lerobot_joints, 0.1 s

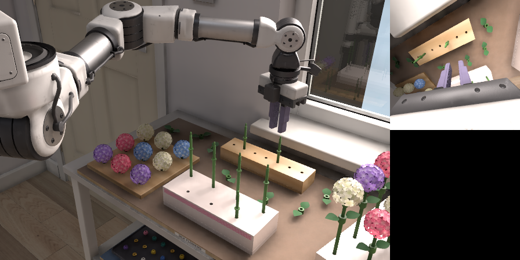R joints -41 100 95 86 80 86 137, 813 -13 936, -1 1 -100, 0 -100 -1, 18. Torso joints 640. Base. Camera 120 -595 1408, 53 70 -48, 80 -60 0
{"j1.pos": -41.4, "j2.pos": 99.9, "j3.pos": 95.0, "j4.pos": 85.7, "j5.pos": 79.7, "j6.pos": 86.4, "j7.pos": 136.6, "grip.pos": 16, "t1.pos": 639.7, "forward.pos": 0.0, "left.pos": 0.0, "turn_left.pos": 0.0}

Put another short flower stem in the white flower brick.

{"j1.pos": -38.5, "j2.pos": 97.8, "j3.pos": 96.7, "j4.pos": 77.6, "j5.pos": 81.5, "j6.pos": 85.5, "j7.pos": 141.8, "grip.pos": 16, "t1.pos": 639.7, "forward.pos": 0.0, "left.pos": 0.0, "turn_left.pos": 0.0}
